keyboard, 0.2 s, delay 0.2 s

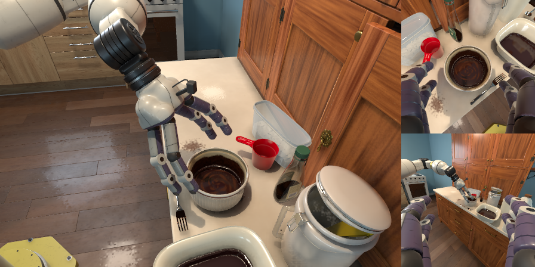R -387 294 -5, 62 11 78, 78 -11 -61, 202, tips 29 -117 235, 29 116 235, -29 116 235, -29 -116 235. L 10 510 473, 55 79 -26, -43 0 -90, 194, tips 30 110 234, 29 -110 235, -29 -109 234, -29 109 234. Camera 631, 1 67 74, 100 -1 0

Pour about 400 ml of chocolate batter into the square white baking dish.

L> a16 r34 w8 x1
